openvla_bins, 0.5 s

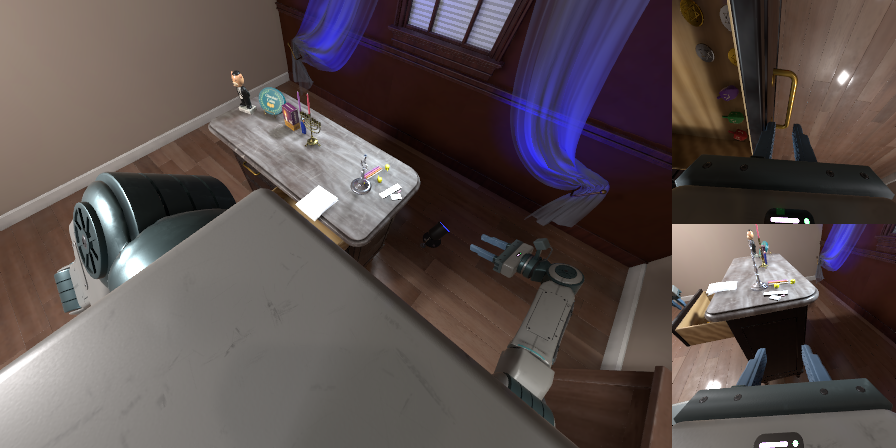R 469 63 746, -55 -40 74, 80 -52 31, 50. L -286 99 909, -25 24 94, -66 66 -35, 24. Camera 1614, 0 -51 -86

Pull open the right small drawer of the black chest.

128 128 128 128 128 128 117 176 98 100 141 154 82 107
